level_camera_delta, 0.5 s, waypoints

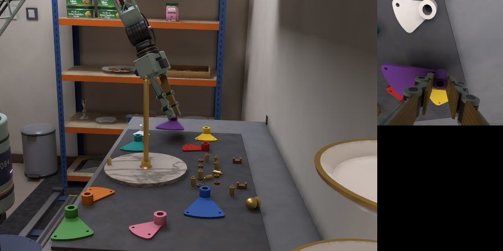R -51 412 1610, 42 88 -21, 47 -1 88, 28. Base. Camera 1293, 1 28 96, 100 -3 0

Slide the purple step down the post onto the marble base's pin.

R479345375499549501473 B500500500
